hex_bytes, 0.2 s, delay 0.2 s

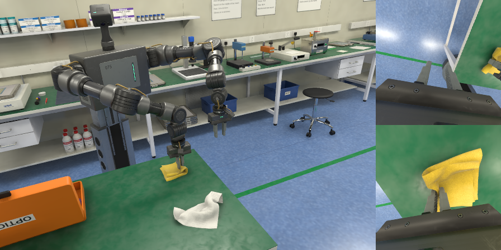R -86 759 1106, 0 100 0, -93 0 -37, 7. L 124 645 1209, 0 100 0, -92 0 -38, 35. Base. Camera 777, -3 43 90, 100 6 0

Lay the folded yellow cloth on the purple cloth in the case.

7FF80E7D8800800800F4F800800800800800800AF8800800800
